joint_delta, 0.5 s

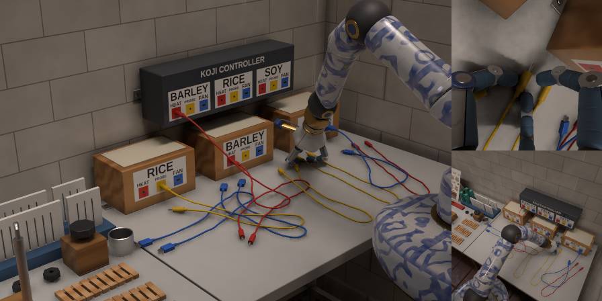R joints 1 54 -16 94 107 1 -25, 672 -168 809, 50 -26 -82, -3 -96 28, 27, tips 0 -21 133, 19 11 133, -19 11 132. Torso joints 533. Base. Camera -500 1107 1548, 70 -60 -38, -65 -76 -1

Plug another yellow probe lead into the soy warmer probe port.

R441532364527546702368485t500506497i493496496m507495496
